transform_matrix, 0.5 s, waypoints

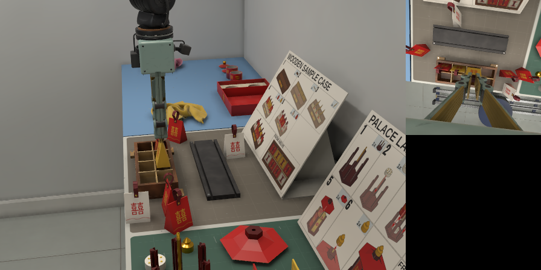R 701 421 147, 0 0 -100, 0 -100 0, 10. Camera 644 -803 651, 12 91 -40, 99 -15 -3
matrix: 1.000 0.002 0.000 0.701 0.002 -1.000 0.001 0.421 0.000 -0.001 -1.000 0.147; gripper: 0.010

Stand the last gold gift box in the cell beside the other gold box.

matrix: 1.000 -0.001 0.001 0.702 -0.001 -1.000 -0.002 0.422 0.001 0.002 -1.000 0.121; gripper: 0.009
